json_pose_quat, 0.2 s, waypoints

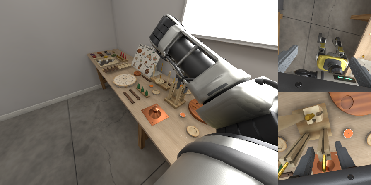R 349 -562 989, 0 0 -100, -100 1 0, 44. L 306 152 1407, 0 0 -100, 0 -100 0, 110. Base. Head -35 40. Camera 110 -49 1370, 63 -44 -64, -57 -82 0
{"right": {"position": [0.349, -0.562, 0.989], "rotation": [0.001, 0.702, -0.712, 0.000], "gripper": 0.044}, "left": {"position": [0.306, 0.152, 1.407], "rotation": [0.000, -1.000, 0.000, 0.001], "gripper": 0.110}, "base": [0.000, 0.000, 0.000], "head": [-0.609, 0.696]}

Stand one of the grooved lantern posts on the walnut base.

{"right": {"position": [0.350, -0.561, 0.984], "rotation": [-0.001, 0.708, -0.707, 0.000]}, "left": {"position": [0.305, 0.153, 1.407]}, "base": [-0.001, 0.000, 0.001]}
